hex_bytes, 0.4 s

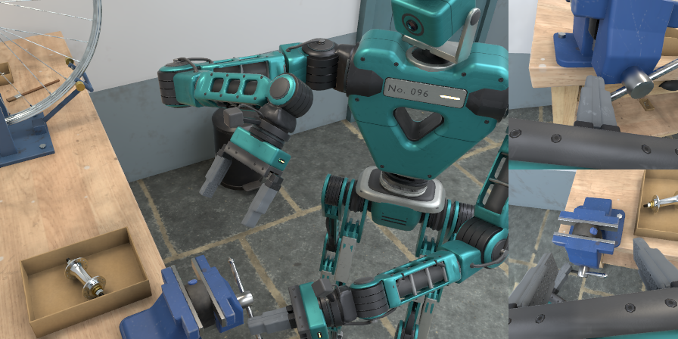R -47 597 632, -50 71 -50, -71 0 70, 94. L -3 806 535, -97 21 -13, -13 0 99, 0. Camera 841, 0 64 77, 100 1 0

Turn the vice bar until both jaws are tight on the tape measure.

8007FF80080080080000080B8057C57F47DD7FAFCE
